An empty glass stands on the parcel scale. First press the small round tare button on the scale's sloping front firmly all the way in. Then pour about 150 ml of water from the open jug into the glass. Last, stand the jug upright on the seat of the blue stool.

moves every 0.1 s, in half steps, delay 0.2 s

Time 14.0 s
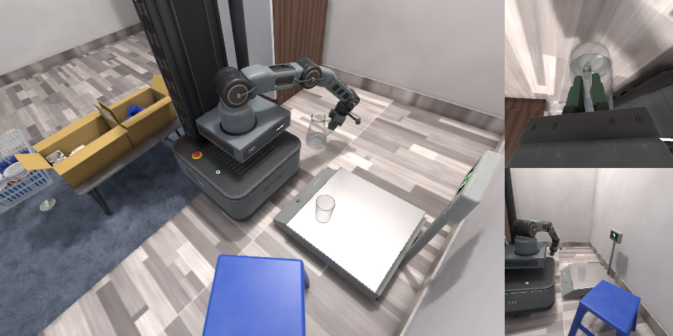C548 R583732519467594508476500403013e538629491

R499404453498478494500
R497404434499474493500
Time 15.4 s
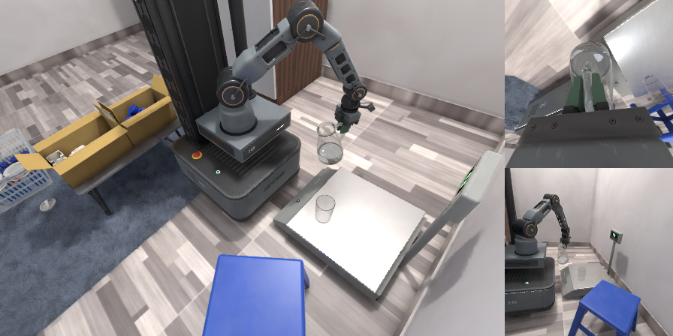C548 R578689459494600497540500408013e525570460

R489472397513480475500
R489480407516482475500
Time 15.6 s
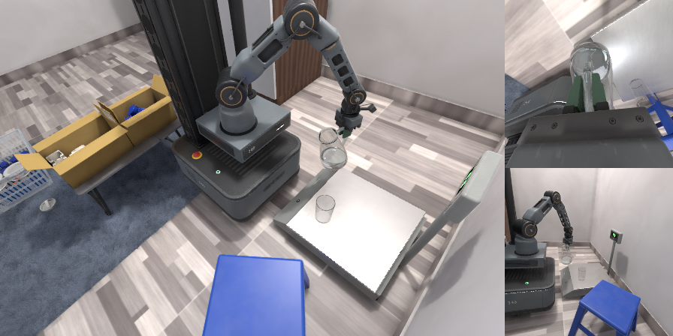C548 R577685448504600502547500412013e521565453

R489486415518486474500
R489492425518488474500
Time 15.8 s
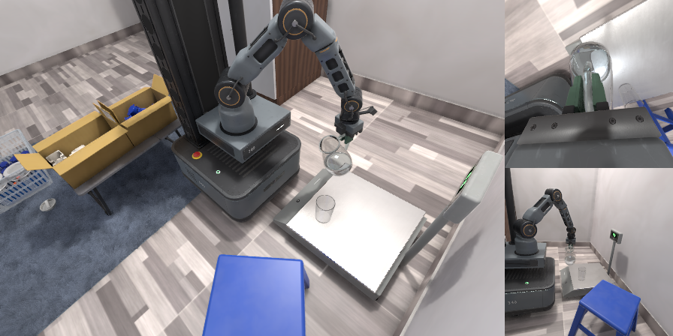C548 R576683437514599508553500415013e517563446

R489494430519490472500
R488498439521492471500
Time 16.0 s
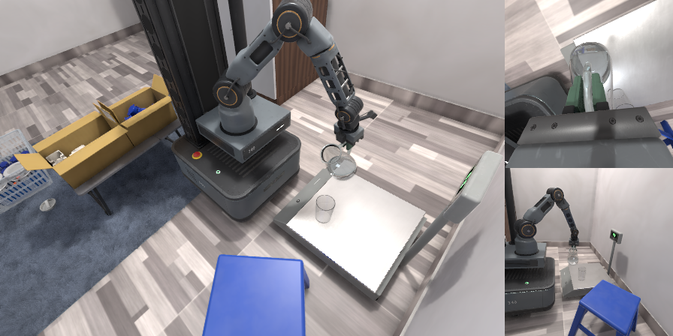C548 R575682428523596516556501417013e515563439

R489502443521492471500
R490504452519494472500
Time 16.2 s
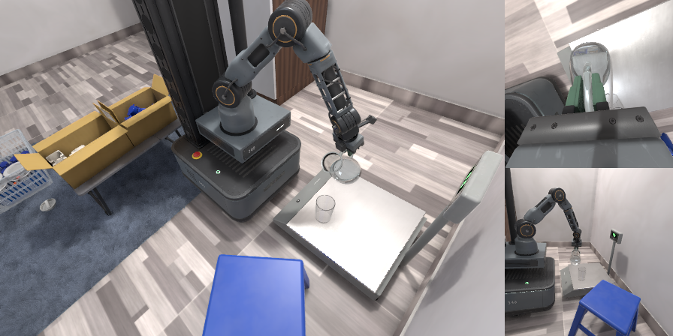C548 R574682421533591525559500419013e513565433

R491502456519496475500
R491500466515496481500
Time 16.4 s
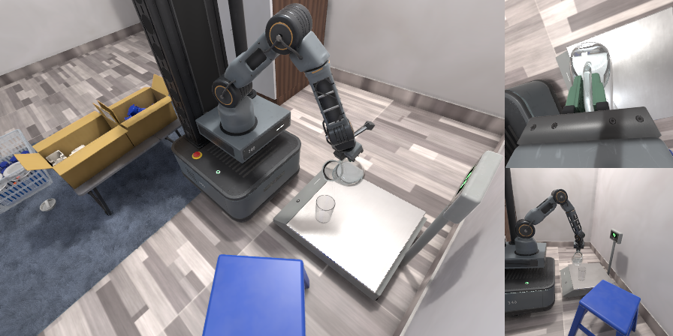C548 R573683415542585532561500421013e512567426

R494500476509498485500
R497498490
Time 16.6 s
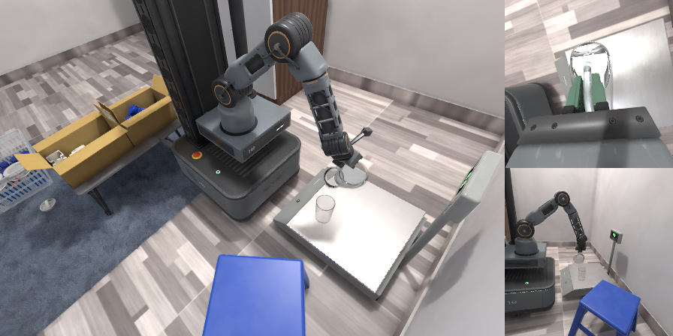C548 R573683412548580537561500421013e512569423

R498496497502500496500
hold
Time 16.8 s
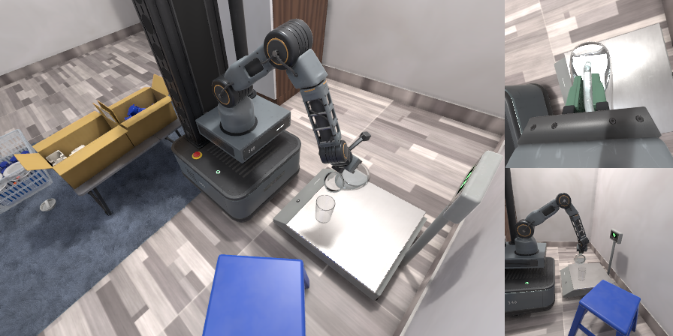C548 R572684408552575540562499421013e511571420

hold
R498496504503500498500
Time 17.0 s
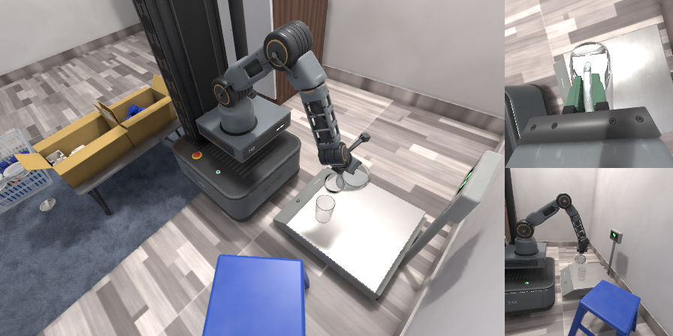C548 R572683408552575540562499422013e511571420

hold
R496496498507500492500
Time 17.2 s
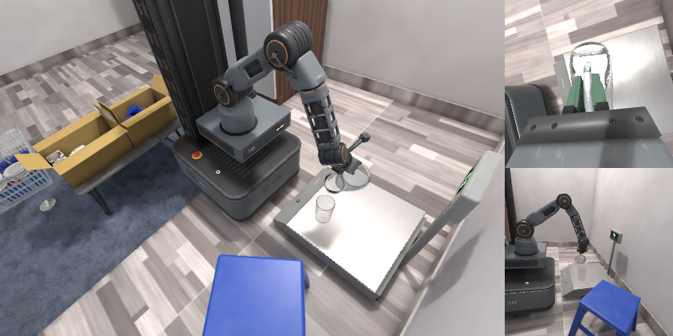C548 R572683408552575540562499422013e511571420

R488492491511500484500
R482490484518498478500
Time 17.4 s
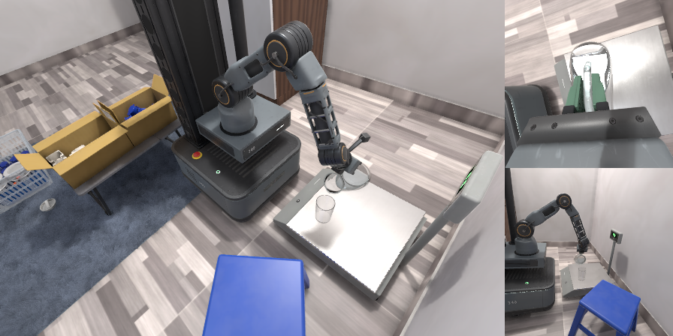C548 R572683408552575541562500422013e511572419

R476488478522498476500
R474488477522500473500
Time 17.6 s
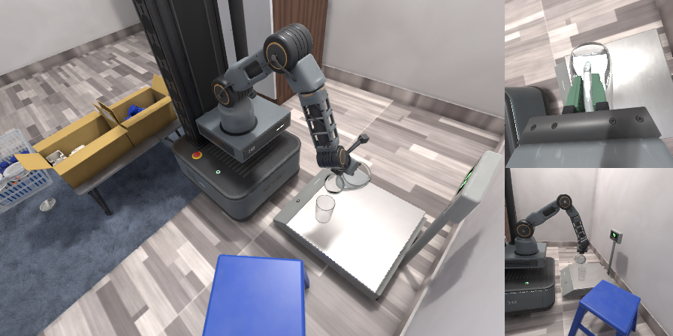C548 R572683408556571544562499422013e511572418

R476484478522500473500
R481486482519500475500
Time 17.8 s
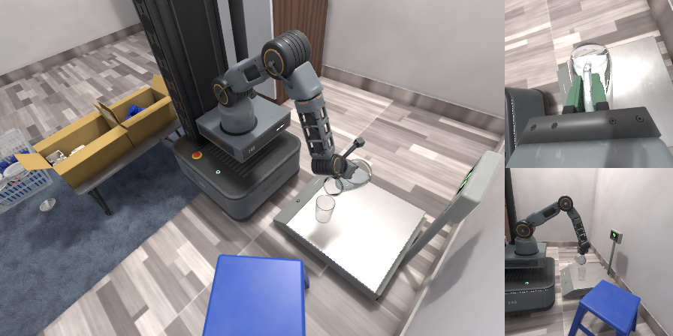C548 R569682405562560551563500422013e508576411

R483488488517500479500
R488490494512500486500
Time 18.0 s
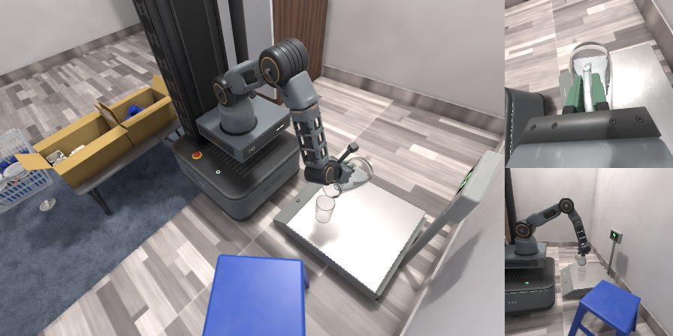C548 R566681402567549555563500422013e506579407

R493492498507500492500
R497494500504500495500
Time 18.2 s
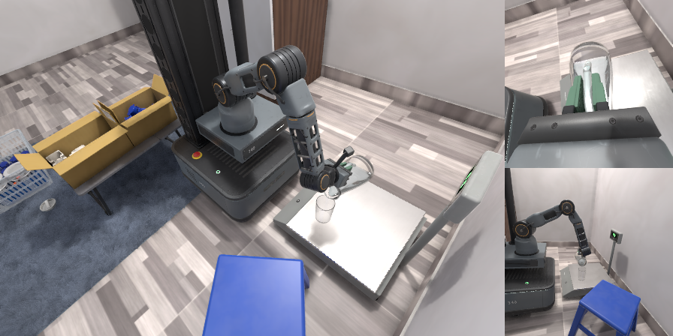C548 R565680401570542557563500422013e505581405

R497496500504500495500
R497496500504500495500
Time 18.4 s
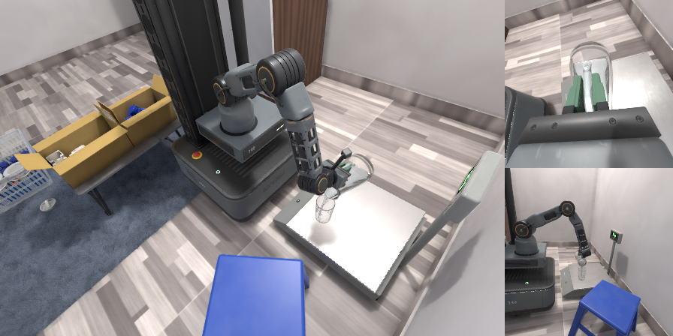C548 R565679401571541557563500422013e505581405

R497496500504500495500
R498496501504500495500
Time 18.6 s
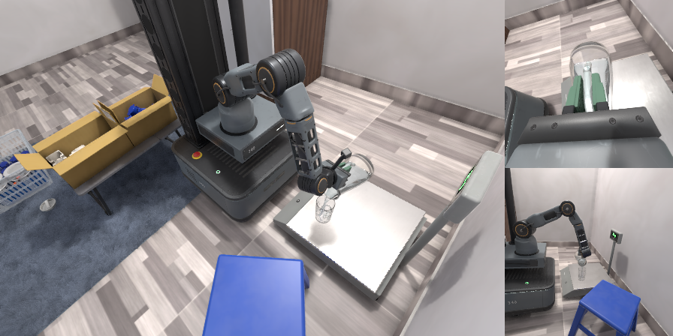C548 R565679401571540558563500422013e505581405

R496496501504500495500
R497494500504500495500
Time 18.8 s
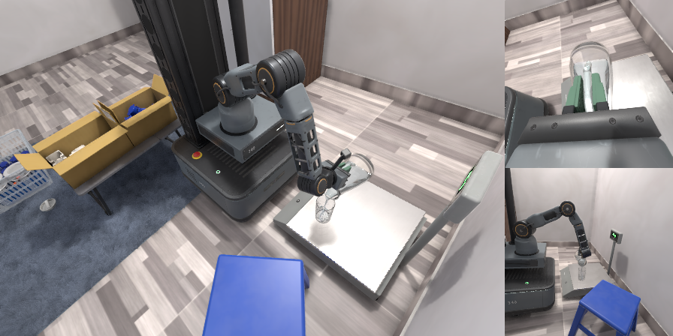C548 R564679401571540558563500422013e505581405

R497496500506500495500
R497496500
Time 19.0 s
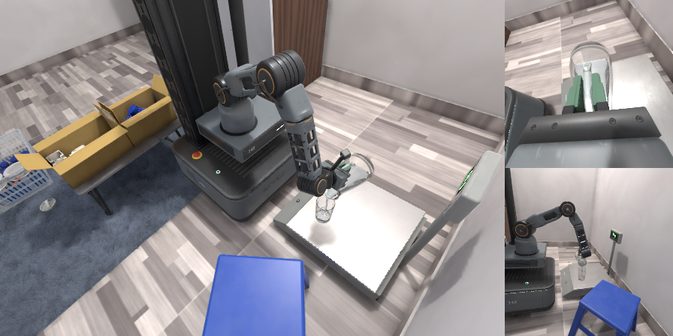C548 R564679400572539558563500422013e505582404

R497496500504500495500
R497494500
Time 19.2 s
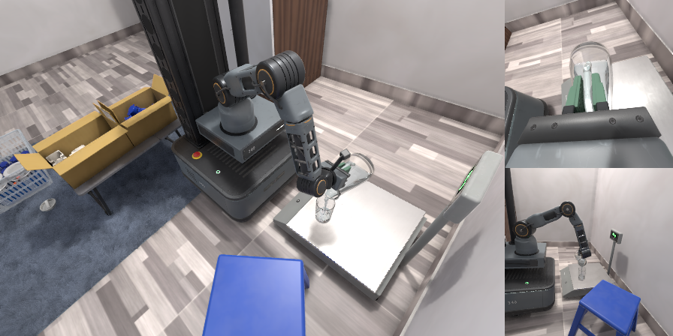C548 R564679400572537559563501422013e505582404

R497496500504500495500
hold
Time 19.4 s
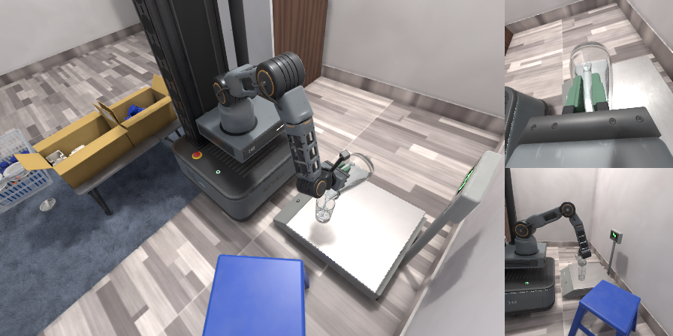C548 R564679400572537559563500422013e505583404

R497496500504500495500
R497494500504500495500
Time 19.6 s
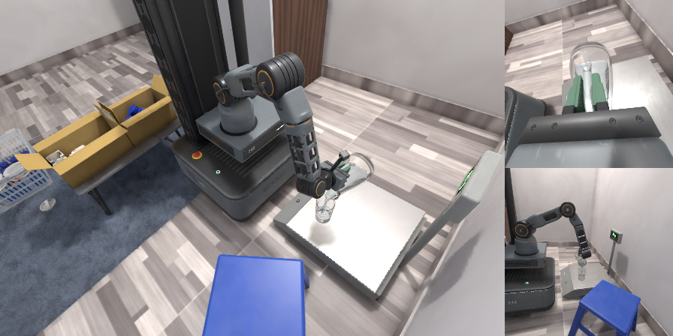C548 R564679400572536559563500422013e505583404

hold
R497496500
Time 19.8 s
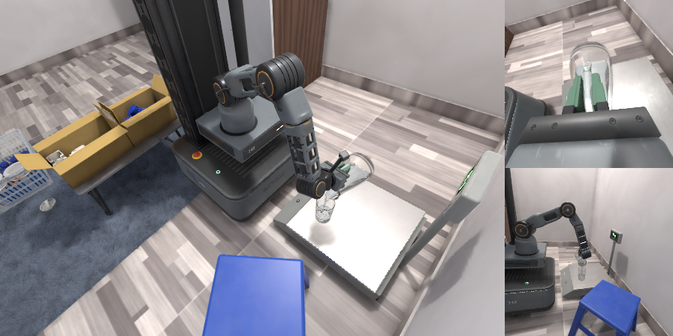C548 R564679400572535559563500423013e504583403

hold
R500500503500500500500
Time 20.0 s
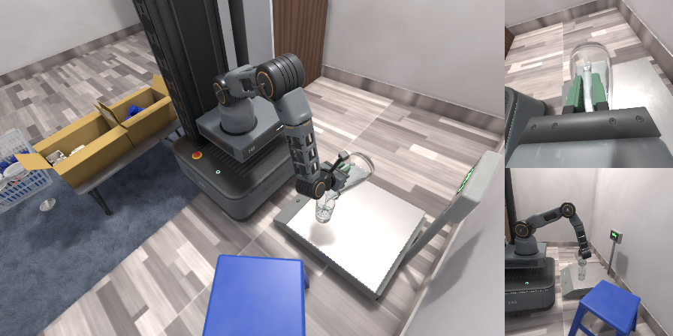C548 R564679400573535559563500423013e504583403

R501504504495500506500
R506506508490500510500
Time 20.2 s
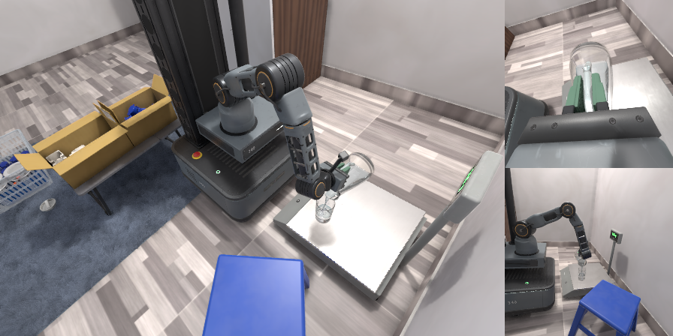C548 R563679400572535559563500422013e504583403

R510504510487502513500
R509504511492502509500
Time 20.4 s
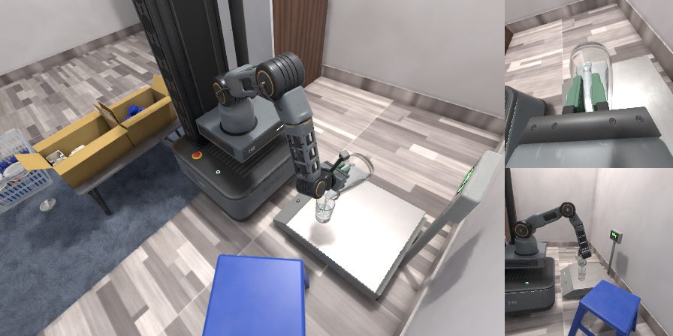C548 R564679400571539559563501423013e505582404

R505498506498500504500
hold
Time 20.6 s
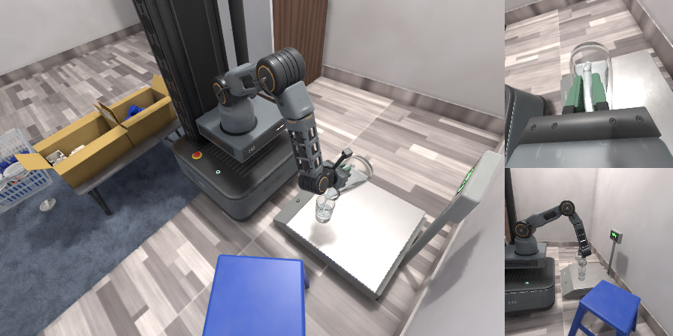C548 R565681401569546556563500422013e505580406

R498496501502500496500
hold
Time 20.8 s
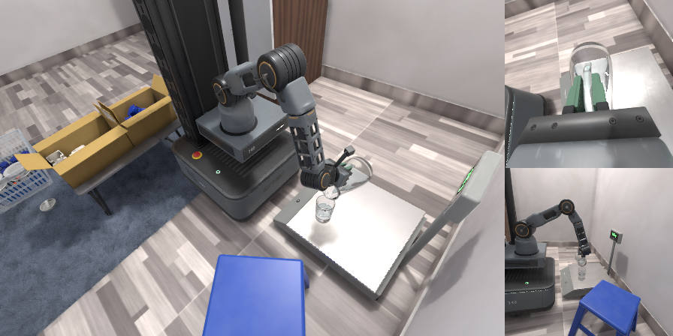C548 R566681402567549555563501422013e506579408

hold
hold
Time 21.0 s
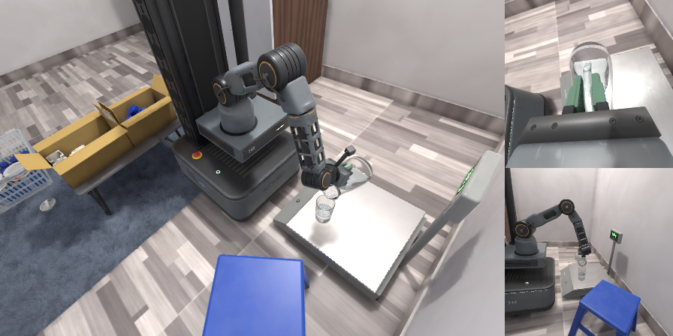C548 R566681402568549555563500422013e506579407

hold
hold
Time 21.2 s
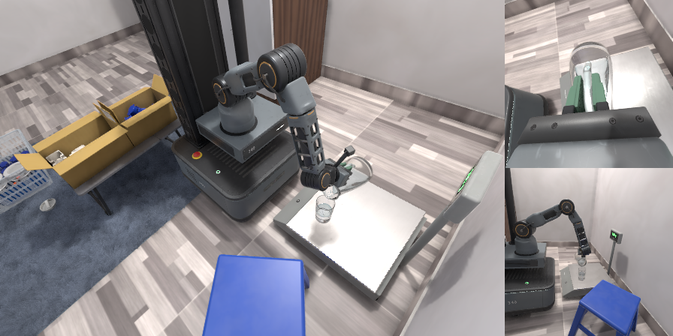C548 R566681402568549555563500422013e506579407

R500496503
hold
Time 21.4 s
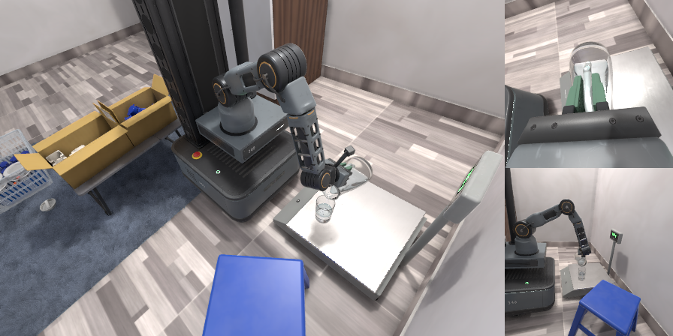C548 R565681402568549555563500422013e506579407

R500496503502500499500
hold
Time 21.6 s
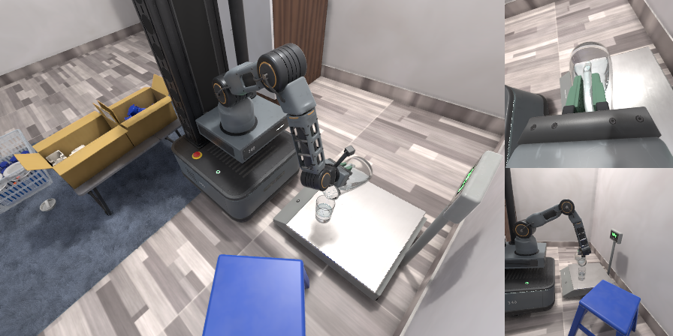C548 R566681402568549555563500422013e506579408

hold
hold
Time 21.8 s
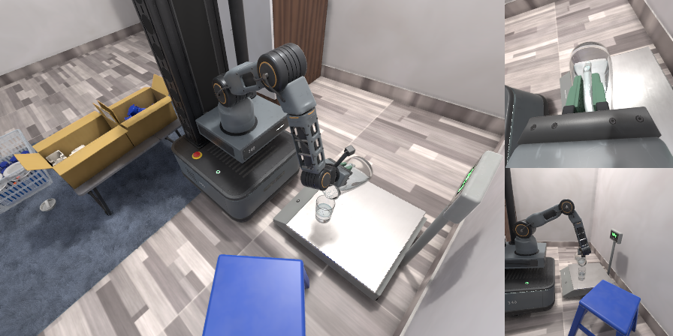C548 R566681402567549555563501422013e506579408

hold
hold
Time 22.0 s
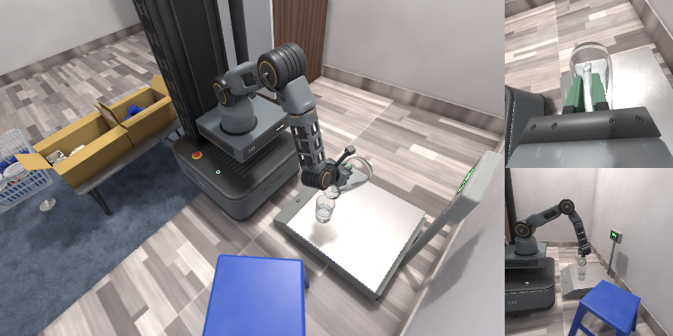C548 R566681402567549555563501422013e506579408

R492492496509500488500
R485486491515500481500
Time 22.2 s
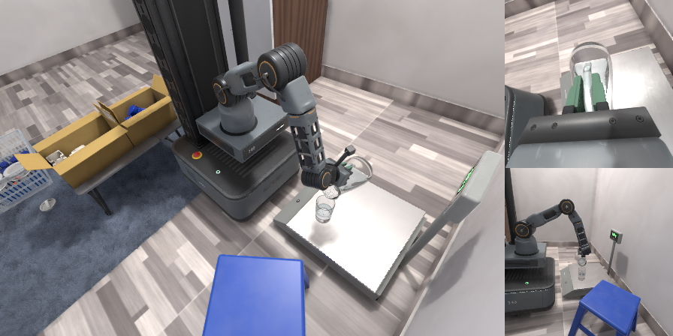C548 R566681402567549555563501422013e506579408

R484486489517500479500
R487488493514500482500
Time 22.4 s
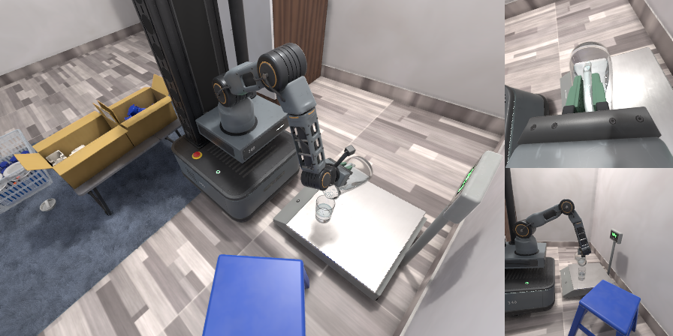C548 R565680401570544557563500422013e505581405

R493492498509500488500
R498494501505500494500
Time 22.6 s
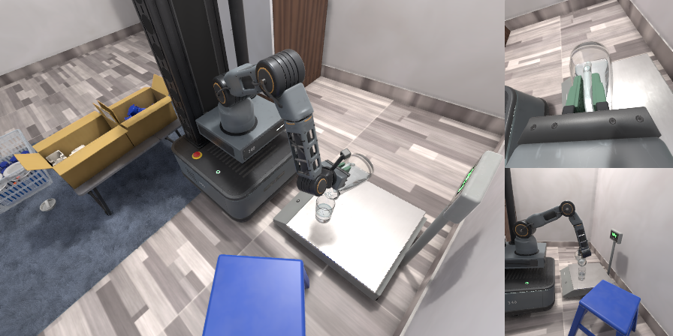C548 R564679400572537559563501422013e504583403

hold
hold
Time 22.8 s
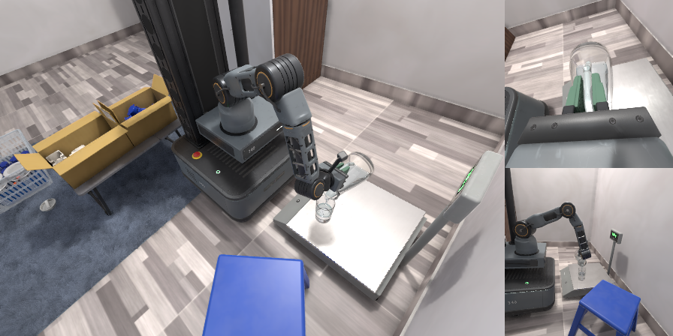C548 R563678400573534559563500422013e504583403

R504502505495500504500
R510506510490500513500
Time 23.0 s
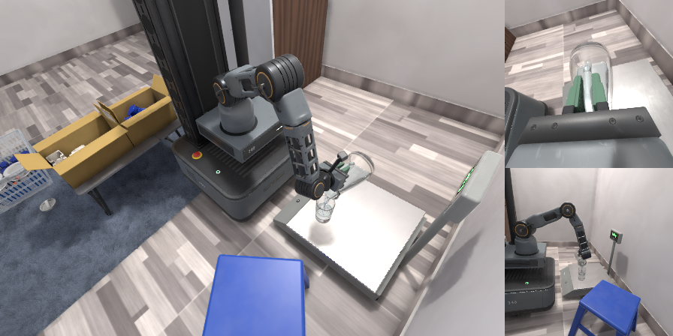C548 R563678400573533560563500422013e504583403

R515510513485500519500
R518512516482500522500
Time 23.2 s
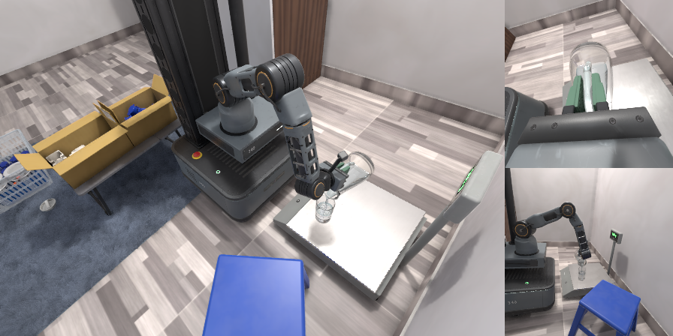C548 R564679400572538558563500422013e505581405

R520514520478500524500
R522510521480500526500
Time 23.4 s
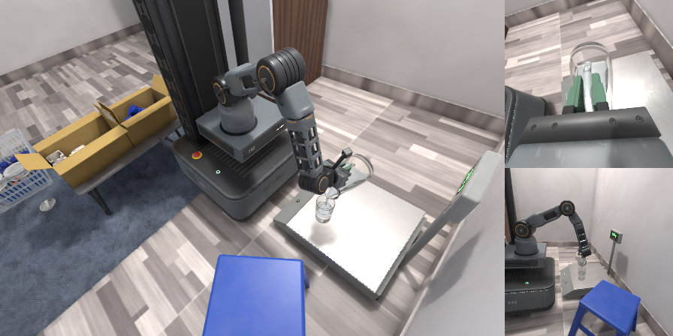C548 R566681402568548556563501422013e507578408

R519494518480500526500
R515472513478500524500
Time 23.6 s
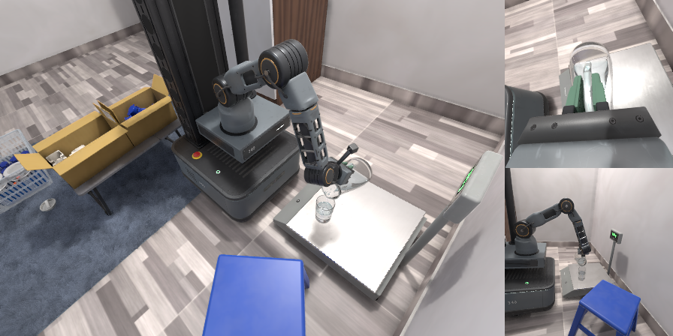C548 R568682404562560551563501422013e509575413

R505438504480502520500
R496408498482502519500
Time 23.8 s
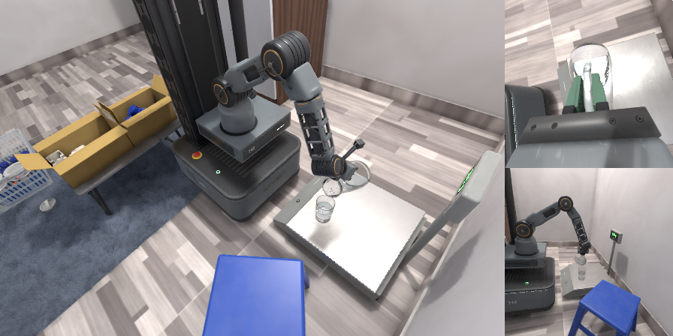C548 R570682405554571546563501423013e509571418

R489390493484500518500
R485388487484500518500
